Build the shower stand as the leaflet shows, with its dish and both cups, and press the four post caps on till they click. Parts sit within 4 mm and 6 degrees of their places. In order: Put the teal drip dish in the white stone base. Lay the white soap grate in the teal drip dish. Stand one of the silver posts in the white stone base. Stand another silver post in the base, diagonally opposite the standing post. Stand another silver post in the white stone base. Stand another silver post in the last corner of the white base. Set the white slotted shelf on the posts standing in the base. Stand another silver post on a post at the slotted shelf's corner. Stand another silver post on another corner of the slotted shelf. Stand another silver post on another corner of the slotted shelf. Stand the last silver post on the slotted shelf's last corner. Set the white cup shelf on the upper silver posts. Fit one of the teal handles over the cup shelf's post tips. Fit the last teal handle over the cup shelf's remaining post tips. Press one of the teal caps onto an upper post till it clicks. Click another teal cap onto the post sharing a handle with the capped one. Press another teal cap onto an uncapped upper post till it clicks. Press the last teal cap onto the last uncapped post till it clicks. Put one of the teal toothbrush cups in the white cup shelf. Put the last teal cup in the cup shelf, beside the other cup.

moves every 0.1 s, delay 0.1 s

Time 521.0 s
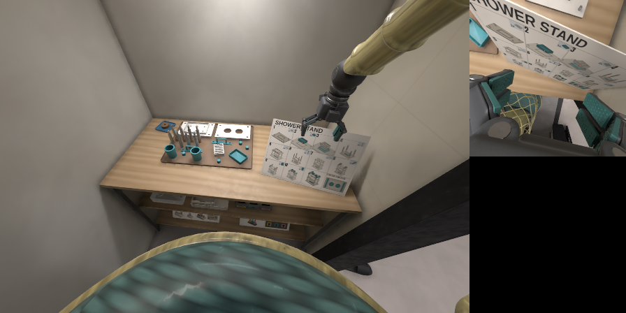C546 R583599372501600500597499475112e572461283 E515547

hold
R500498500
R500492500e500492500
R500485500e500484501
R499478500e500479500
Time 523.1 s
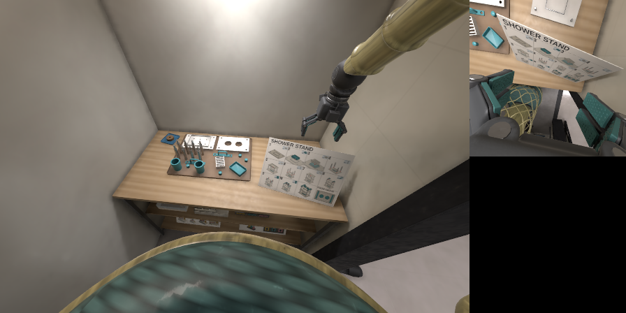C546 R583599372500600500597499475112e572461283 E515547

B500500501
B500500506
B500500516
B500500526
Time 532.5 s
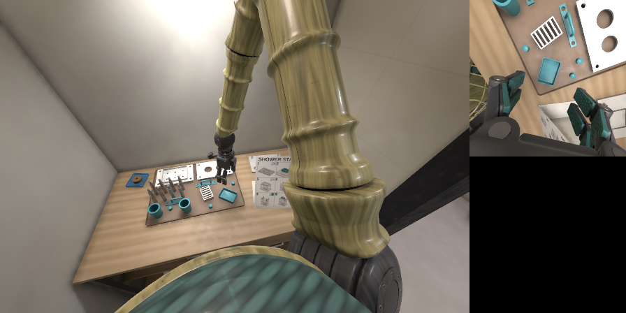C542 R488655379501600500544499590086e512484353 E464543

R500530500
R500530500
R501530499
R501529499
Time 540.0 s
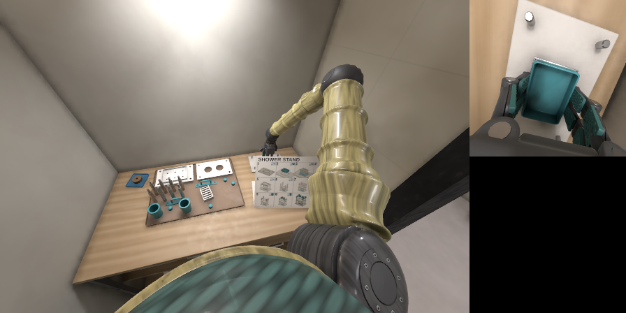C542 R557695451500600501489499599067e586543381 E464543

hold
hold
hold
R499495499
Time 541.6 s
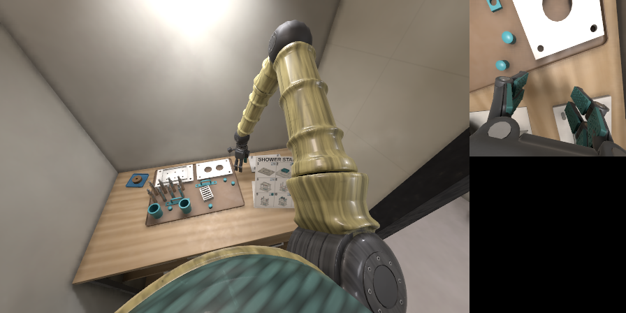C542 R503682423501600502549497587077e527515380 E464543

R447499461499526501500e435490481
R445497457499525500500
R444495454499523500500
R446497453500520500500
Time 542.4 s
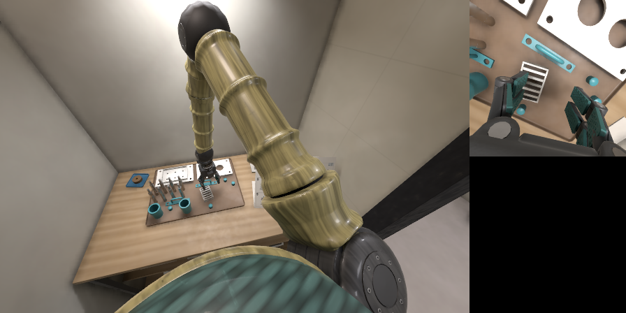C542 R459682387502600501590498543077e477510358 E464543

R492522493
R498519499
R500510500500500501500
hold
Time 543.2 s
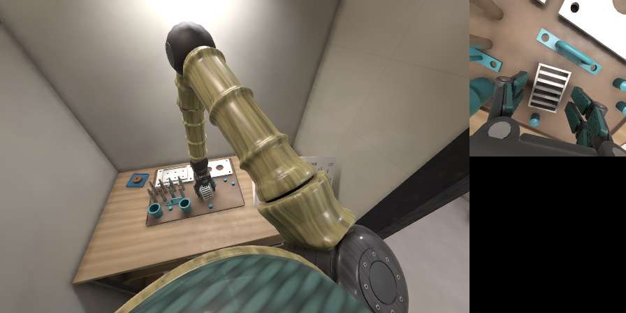C542 R455691383501600501590499543077e473518360 E464543

R501510499
hold
hold
hold
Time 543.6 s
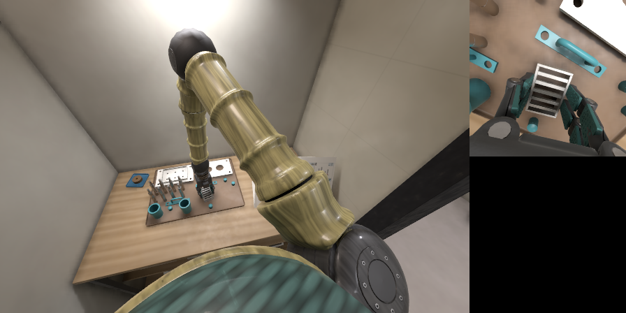C542 R456695383500600500590500544058e474520362 E464543

R500500500500500500493
hold
R500500500500500500504
hold
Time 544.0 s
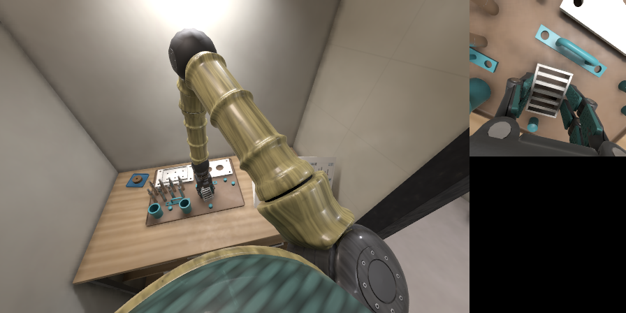C542 R456695383500600500590500544058e474520362 E464543

hold
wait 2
R500490500
R501479500
R504463504
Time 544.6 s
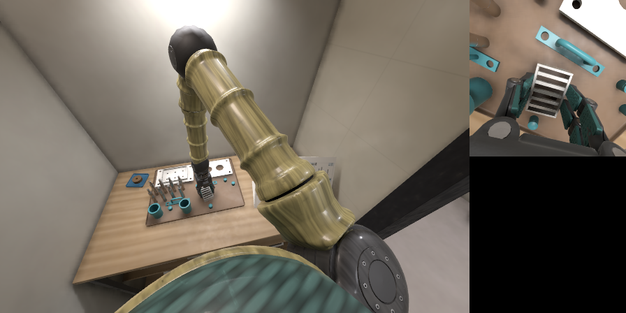C542 R456690383500600500590500544058e475516360 E464543

R510454510
R524459524500496500500
R537473537500490499500
R546488545499485499500
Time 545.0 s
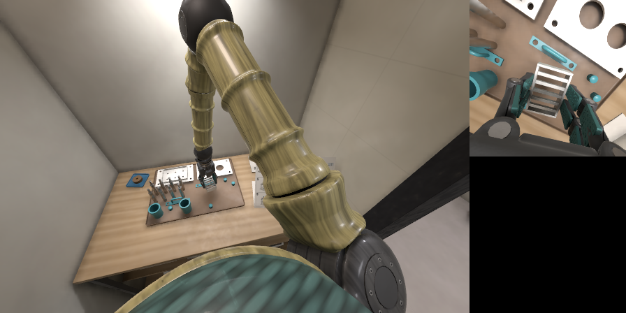C542 R466674393500600501586499550058e490503361 E464543

R549497548500481500500
R552500545500477500500
R553499542501475500500
R554499540501474500500
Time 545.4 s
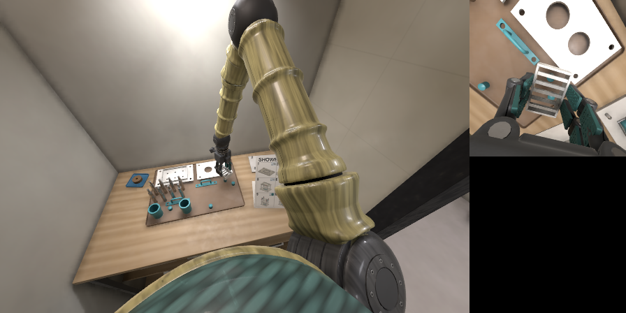C542 R488673413500600500565500576058e517506372 E464543

R554500539501474499500
R555500539501474499500
R557500537501474499500e571516510
R559499534500475500500e572518506
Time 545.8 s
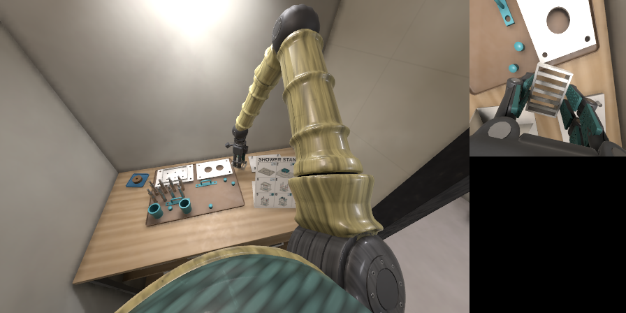C542 R513673429501600501531499595058e547512378 E464543

R559499532500476500500e566519502
R559500531501479499500e562520498
R559500530501481499500e558521496
R557500527501486500500
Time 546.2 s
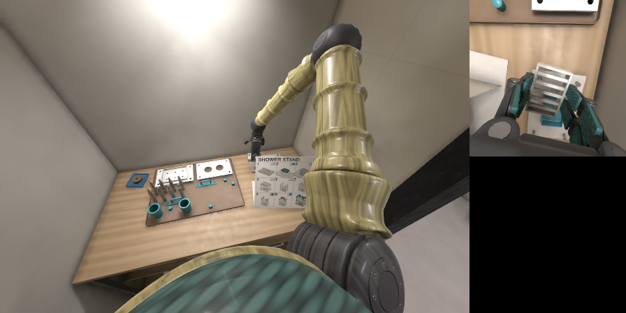C542 R539673443501600500498500600058e576521377 E464543

R553502523501490500500
R541510517
R524518510
R510521504
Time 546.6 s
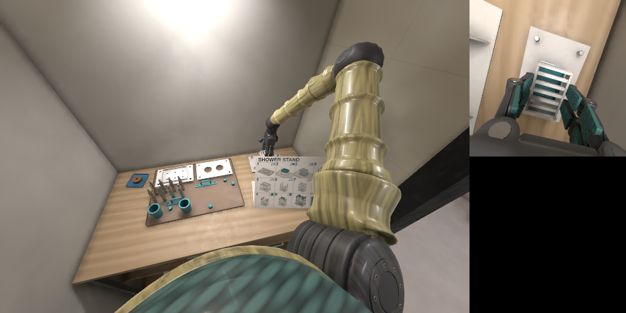C542 R557677451500600500489500599058e588530376 E464543

R501518500501500499500
R498509498
hold
hold
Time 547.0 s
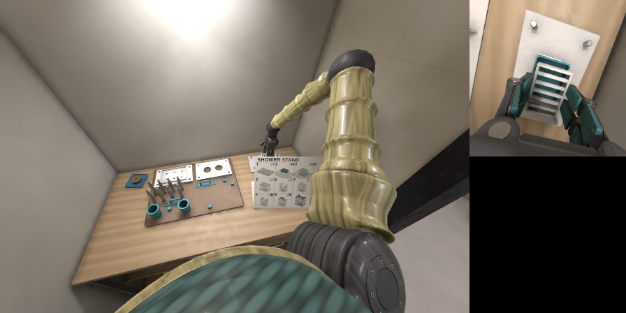C542 R556683450501600501489499599058e584532376 E464543

hold
hold
hold
R498500499
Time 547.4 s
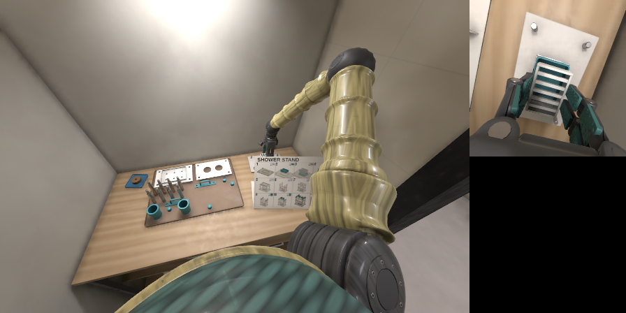C542 R556682450501600501489499599058e584532376 E464543

R498500499
hold
R500501500
hold
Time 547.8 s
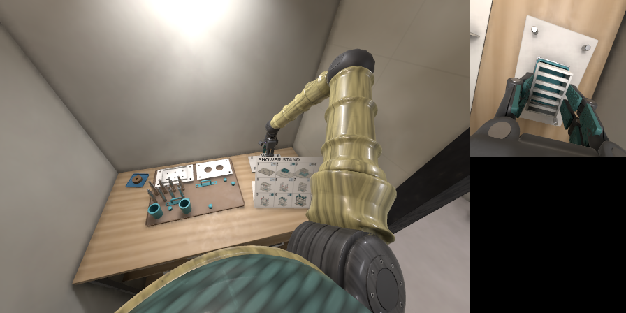C542 R557682451501600501489499599058e587533378 E464543

hold
hold
R501501500
R501502499500500500500
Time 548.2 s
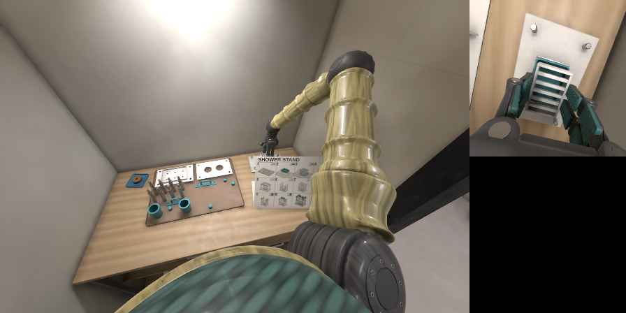C542 R557683451501600501489499599058e586533378 E464543

R501503499500501501500
R501504499
R501505499
R500505499
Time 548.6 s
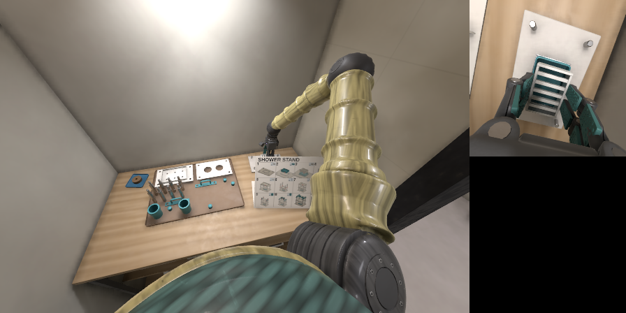C542 R558685451500600501490499600058e587535378 E464543

R500506499
R500500500500500500500
R500499500499500499500
hold
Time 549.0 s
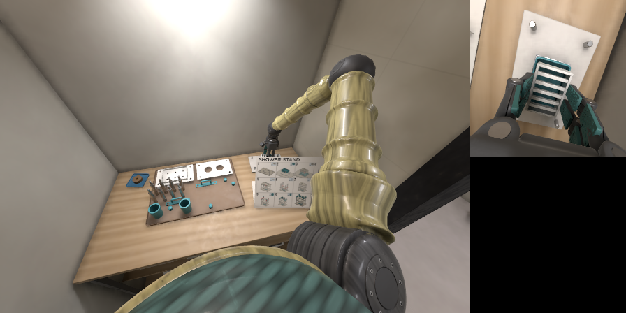C542 R559685452499600502491498600058e588535378 E464543

hold
hold
hold
hold
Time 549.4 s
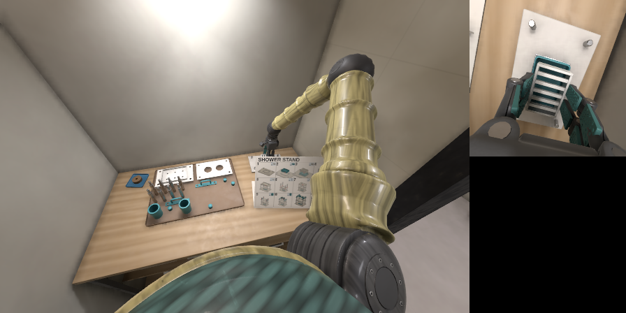C542 R558685451500600501491499600058e587535378 E464543

R500498499
R500496499499500500500
R500496499499500499500
R499499498
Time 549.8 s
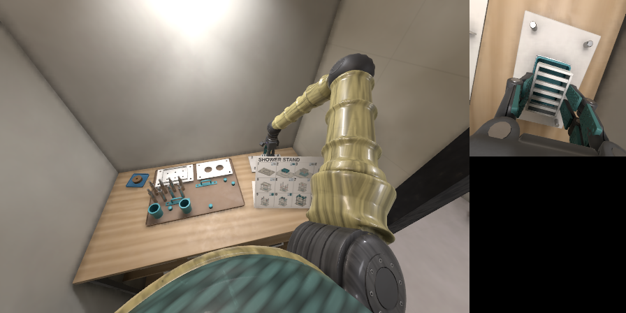C542 R559684451500600500491500600058e588535378 E464543

R498503497500500498500
R498504498
R499504499
R499504499
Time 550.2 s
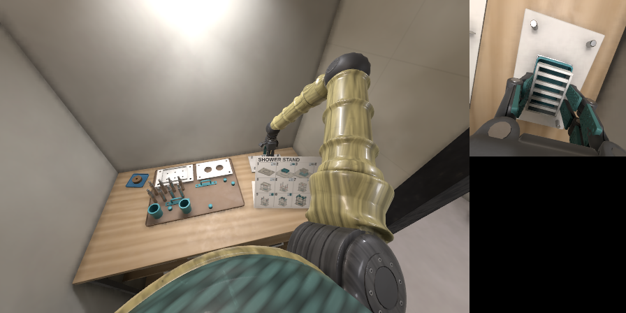C542 R558686451502600500491500600058e585535379 E464543

R500505499
R500507499
R500500500500500500500
hold
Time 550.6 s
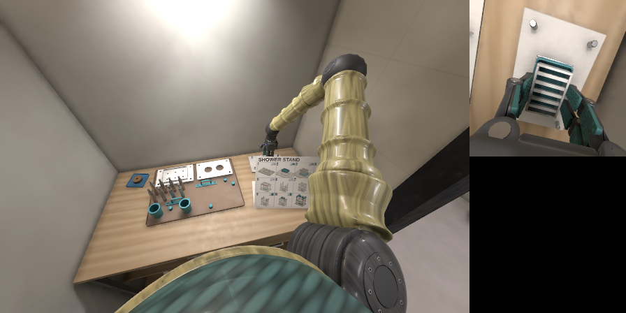C542 R558686451503600500490500600059e584535380 E464543

hold
hold
hold
hold
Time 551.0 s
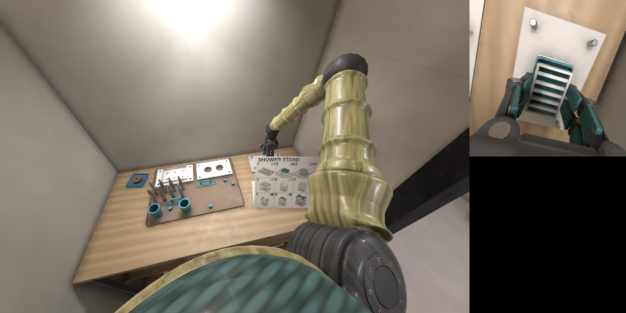C542 R558686451503600500491500600058e584535380 E464543

R499499499500500501500
R500501499
R501503499
R500505499
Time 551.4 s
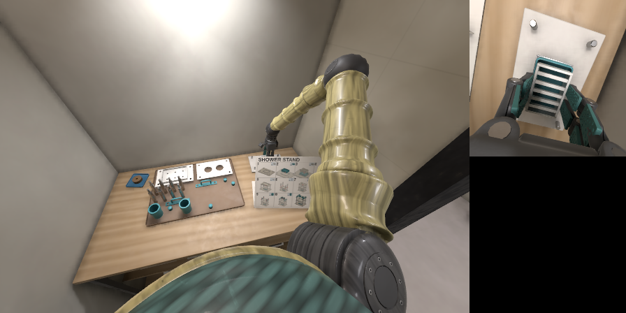C542 R558686451502600500491500600058e585536380 E464543

R500507499
R500508499
R501509499
R501509499499500500500
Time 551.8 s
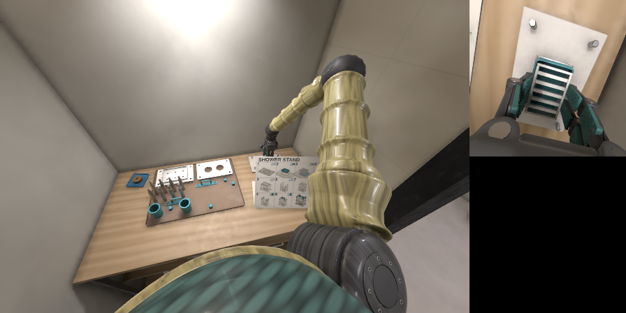C542 R558688451503600501490500600059e584536381 E464543

R500500500500500500500
hold
hold
hold
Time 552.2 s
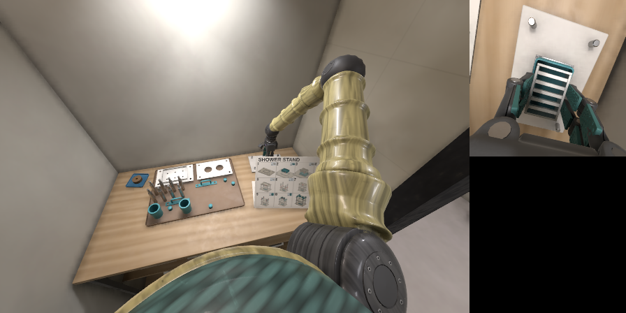C542 R558688451503600500490500600058e583536380 E464543

hold
R499498499
R498496500
R496496499
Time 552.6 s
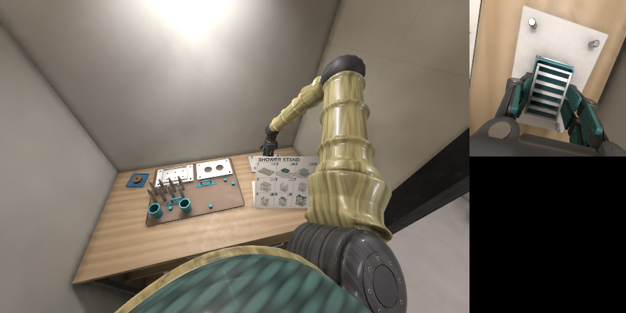C542 R558688451503600500490500600058e583536380 E464543

R495497499
R496498499
hold
hold
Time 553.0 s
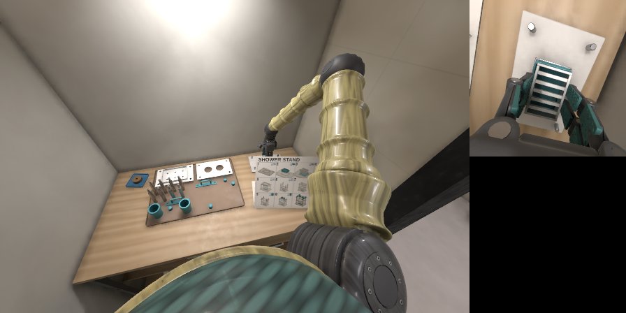C542 R556687451503600500490500600058e583535381 E464543

hold
hold
hold
R500499500
R501499500
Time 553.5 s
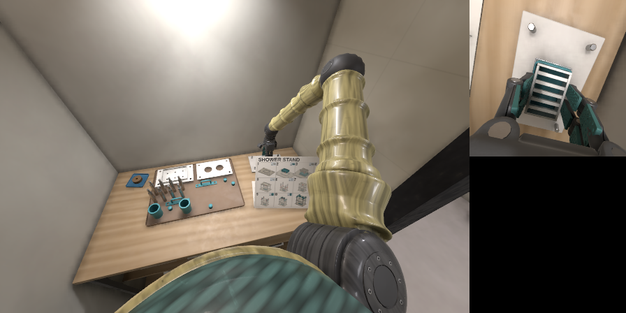C542 R556687451503600500490500600058e583535381 E464543

hold
hold
hold
R499499499500500502500
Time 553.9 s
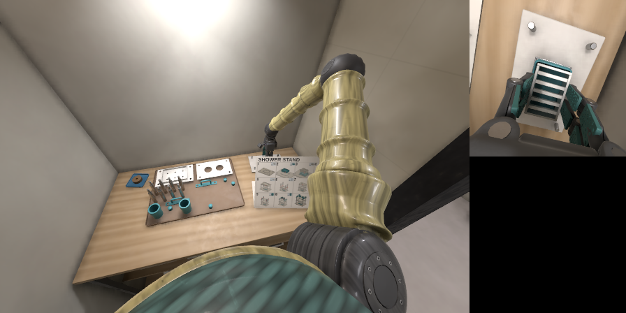C542 R557687451503600500490500600058e583535380 E464543

R500499499500500505500
R501499499499499508500
R501499499499499510500
R501501500499500509500
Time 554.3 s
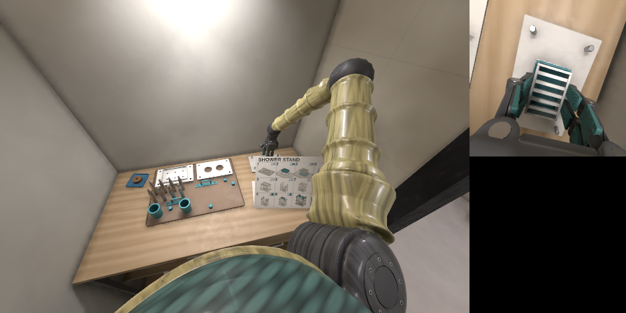C542 R557687451493600499489500599058e593540377 E464543

R501502500500500507500
R500503500500500504500
R499503499
R500502498
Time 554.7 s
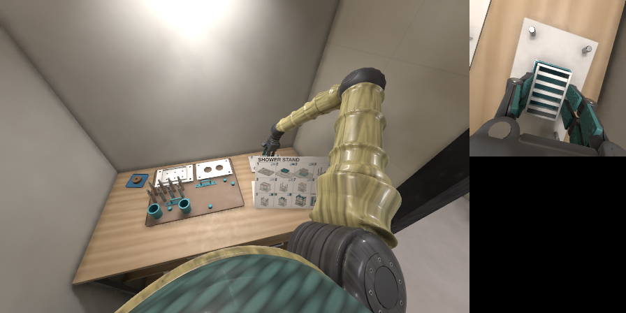C542 R556689450486599499490500599058e598544375 E464543

R502500497
R502498498
R500498498
hold
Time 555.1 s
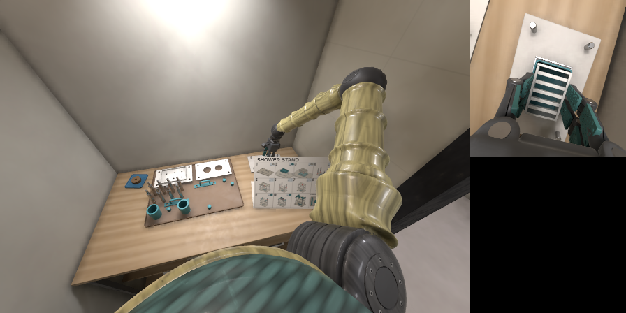C543 R556689449485599499490500599058e597543373 E464543

hold
hold
hold
hold
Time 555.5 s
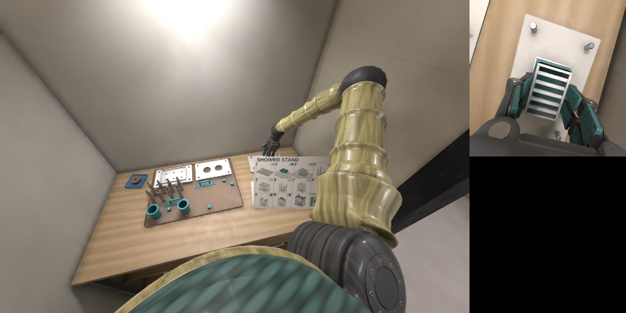C543 R556689449486599499490500599058e596542373 E464543

hold
R499501499
hold
hold
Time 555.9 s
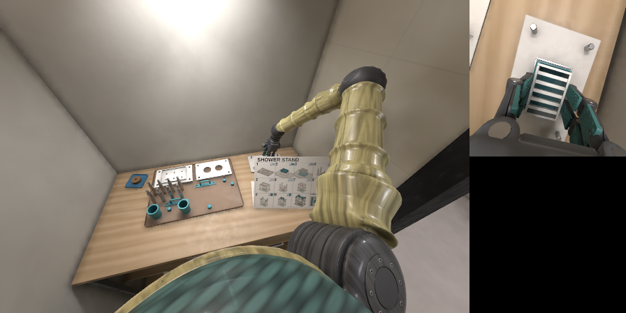C542 R556689449486599499490500599058e597543374 E464543

R500500499
R499501499
R498502499
R499503500500500498500
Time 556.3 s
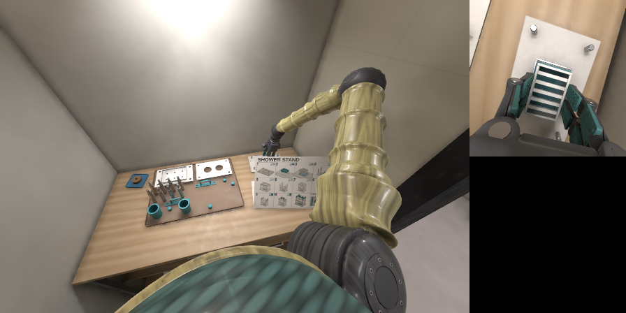C542 R557689450486599499490500599058e598544375 E464543

R500503500500500496500
R500503499501500494500
R499502499501500493500
R499502499501500493500
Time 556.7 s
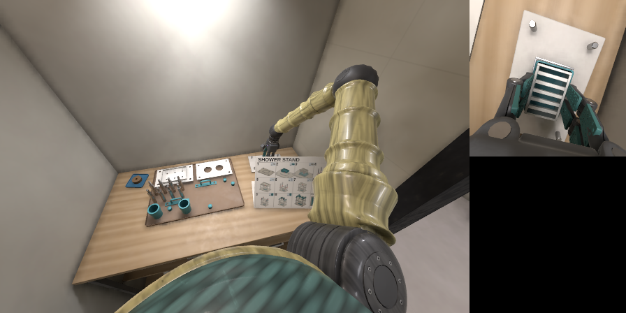C542 R557690450494600500490500599058e591541378 E464543

R499503499501500492500
R500505499501500494500
R501509499
R503511499
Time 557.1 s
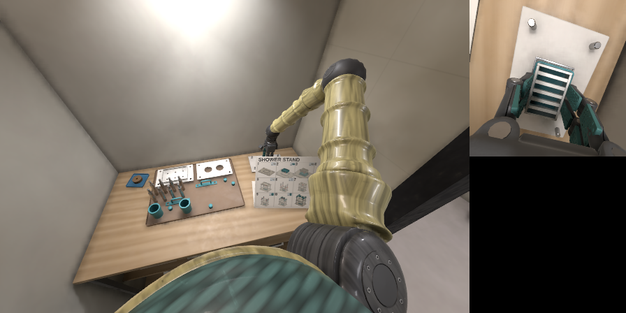C542 R558690451500600501490499599059e586539381 E464543

R503512500
R500501501500500500500
R500501500501500499500
hold
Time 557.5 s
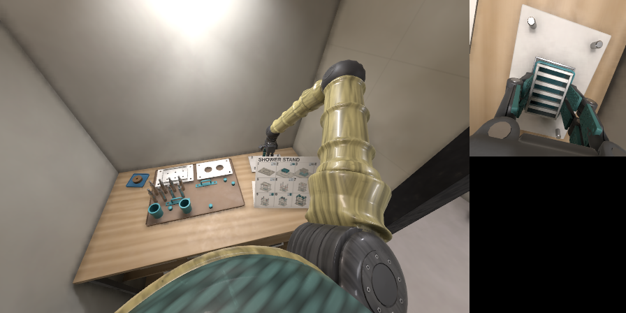C542 R558691451501600500490500599058e585539381 E464543

hold
R500501500500500500500
hold
R500500500
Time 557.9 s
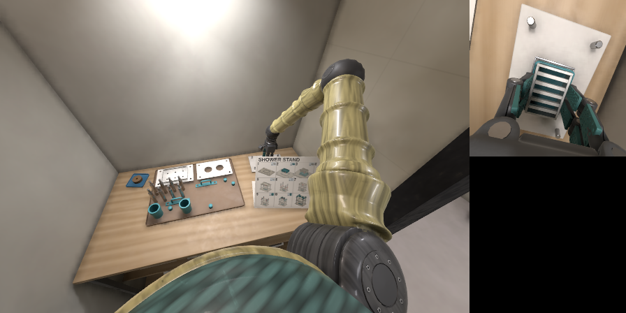C542 R557691451500600500490500599058e585539381 E464543

hold
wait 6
R500499499500500500519
hold
R499500500
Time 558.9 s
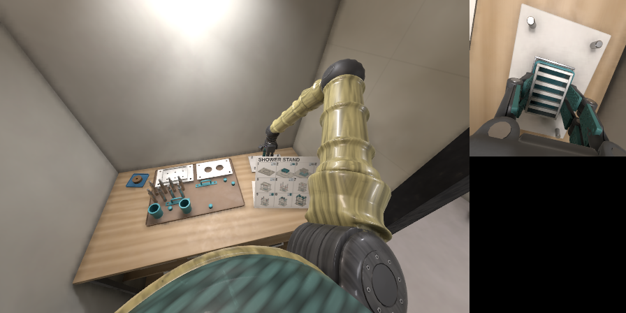C542 R558691451500600500490500599065e585539381 E464543

hold
hold
R500493499
R500485498500500499460
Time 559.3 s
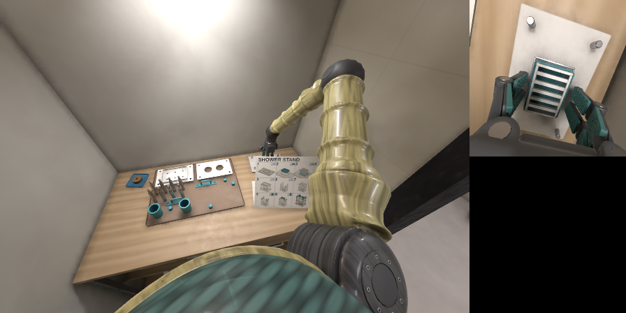C542 R558691451500600500490500599077e585538381 E464543

R488476493500500499460
R469471486500500500460
R451472480500500500474
R440479475
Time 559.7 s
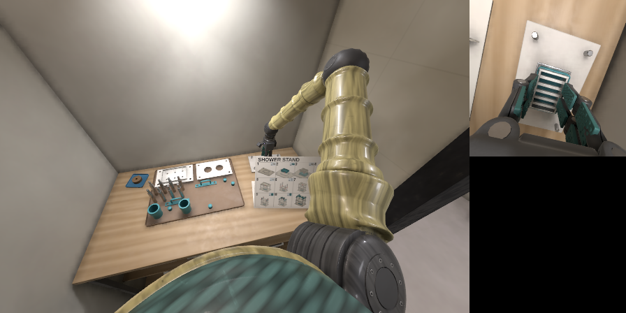C542 R548681447500600501490499599034e576526378 E464543

R435484472
R433486470e457482501
R433486470e458485500
R435487472e458487499
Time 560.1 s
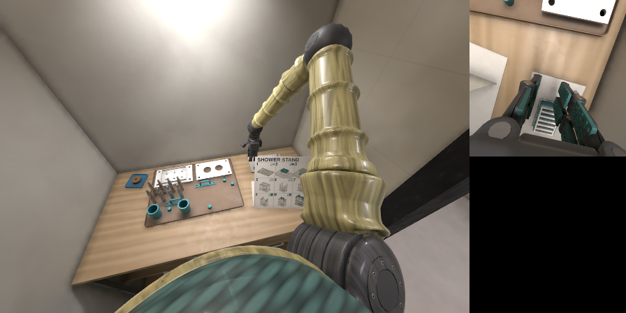C542 R521674435501600501490499599033e554515377 E464543

R437488474e457488497
R439489475e457488495
R440489475e456488492
R438487474e456489491
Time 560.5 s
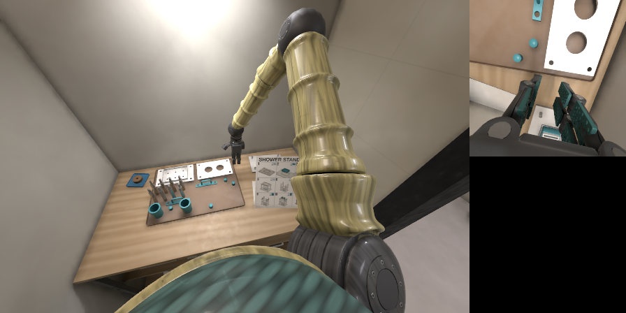C542 R494669425501600501490499599033e536509376 E464543

R434486472
R435486473500501500500
R436487473
R438488475
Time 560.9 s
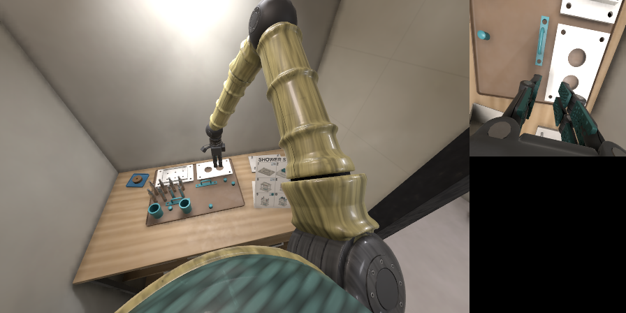C542 R467664413502600501491499600033e515505371 E464543

R437487474
R436487473
R437487473
R439488475
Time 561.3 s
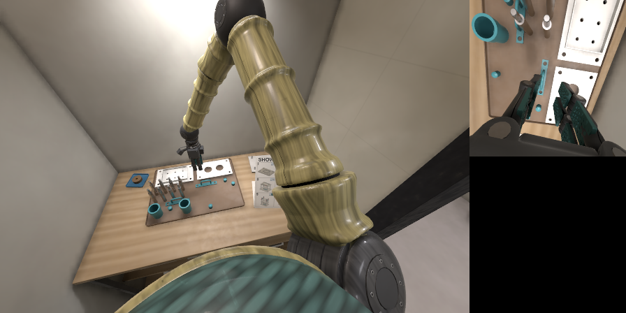C542 R439659402501600501491499600033e496503363 E464543

R451497480
R463509485
R479518491
R492521497
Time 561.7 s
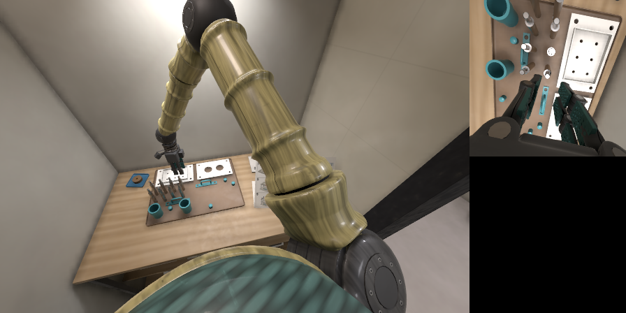C542 R419659394501600501491499600033e483507359 E464543

R499515500
R501506500
hold
hold
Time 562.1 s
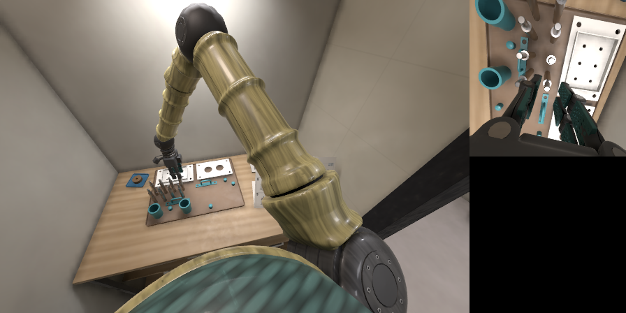C542 R418665393501600500491500600033e481510360 E464543

R500500500
hold
hold
R501500501
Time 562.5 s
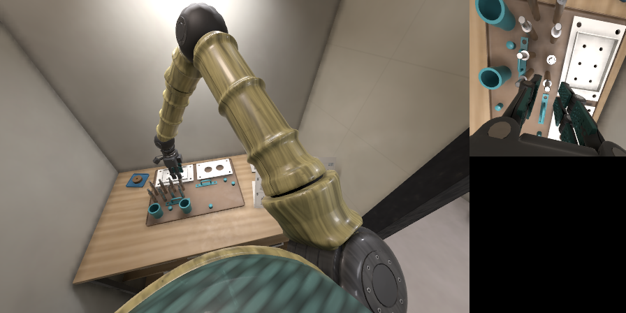C542 R418665393501600501491500600033e481510360 E464543

R502500501
hold
hold
hold
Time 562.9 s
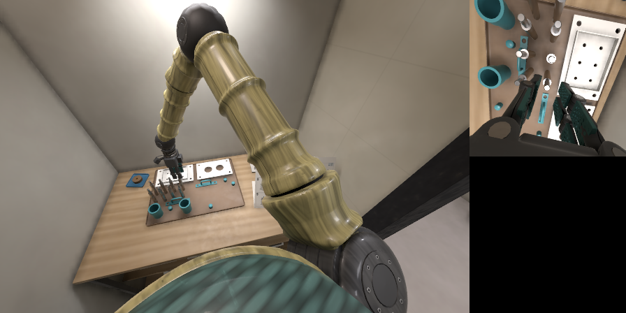C542 R419665393501600501491500600033e482510360 E464543

R498506499e500506504
R497514498e497512506
R498522498e492516505
R500528499e489519505
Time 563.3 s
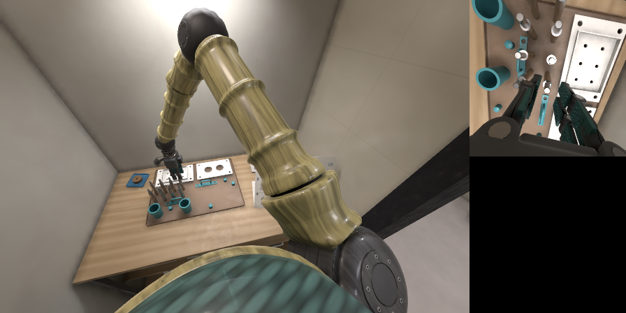C542 R418669393501600501491500600033e480514362 E464543

R501530499e489522506
R500528499e490521505
R500523500e491517503
R500516500e494511502
